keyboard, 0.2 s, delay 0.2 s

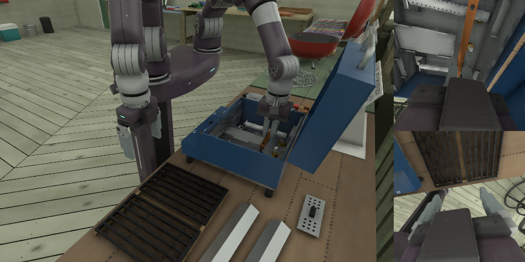R -142 377 498, 0 100 1, -53 1 -85, 94. L 239 443 632, 0 100 1, 85 1 -53, 13. Base. Camera 594, 0 56 83, 100 0 0

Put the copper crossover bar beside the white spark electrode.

L> f1 x13
